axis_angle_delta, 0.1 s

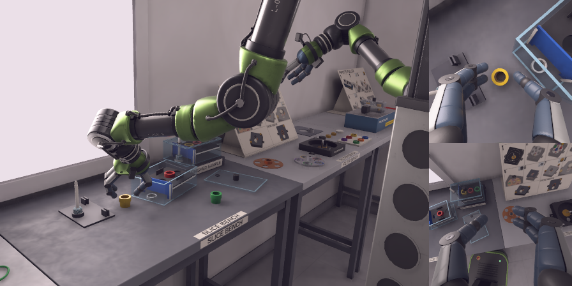R 501 -159 331, 67 12 -74, 17 -99 0, 43, tips 0 -31 146, 12 29 147, -12 29 147. L 506 394 45, 50 -2 -86, -27 -95 -13, 43, tips 0 31 146, 12 -29 147, -12 -29 147. Camera -434 728 478, 80 -53 -28, -54 -84 4

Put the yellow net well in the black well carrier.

right position: 0.0 0.0 0.0; gripper: 4.3; thumb: 0.0 0.0 -0.1; index: 0.0 0.0 0.0; middle: 0.0 0.0 0.0
left position: 0.0 0.0 -1.1; gripper: 2.3; thumb: 0.0 -0.8 0.0; index: 0.0 0.8 0.0; middle: 0.0 0.8 0.0
